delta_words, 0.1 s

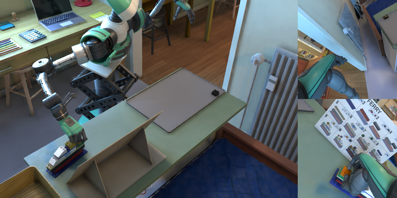R -310 1044 951, 2 100 -3, 81 -3 -58, 8, tips 18 31 106, 18 63 107, 6 45 62, -10 43 56, -22 42 51. L 245 906 1932, 0 100 0, -92 0 38, 96, tips 15 12 123, 21 -106 124, 4 -106 125, -13 -107 122, -28 -104 102. Base. Camera 1115, 1 64 77, 100 -1 0

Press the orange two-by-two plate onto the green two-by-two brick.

R left 1 down 3 tipaway 0 close 8t500503499i501494498m500499500r500500501l500500500 L up 1 B500500500
